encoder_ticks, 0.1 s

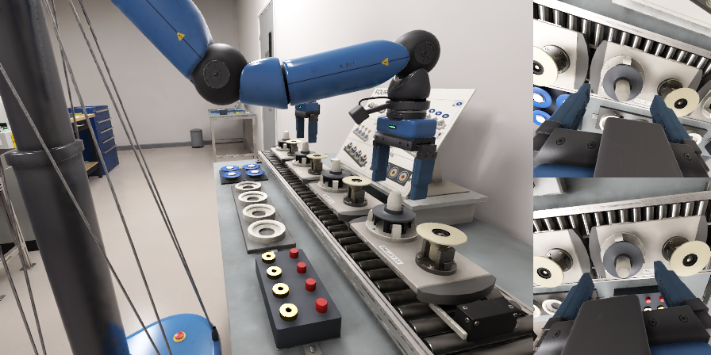R joints 12 33 67 0 -101 -17, 617 -326 138, 0 0 -100, 10 -100 0, 94. L joints -2 31 72 0 -103 7, 613 198 138, 0 0 -100, 10 -100 0, 94. Torso joints 845. Base. Camera 282 -776 322, 17 93 -31, 98 -19 -3
2181,2428,2812,2049,902,1853,94,2027,2395,2868,2049,880,2132,94,845,0,0,2048

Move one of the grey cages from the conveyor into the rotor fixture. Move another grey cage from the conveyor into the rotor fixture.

2182,2425,2808,2049,908,1852,94,2026,2392,2865,2049,887,2133,94,845,0,0,2048
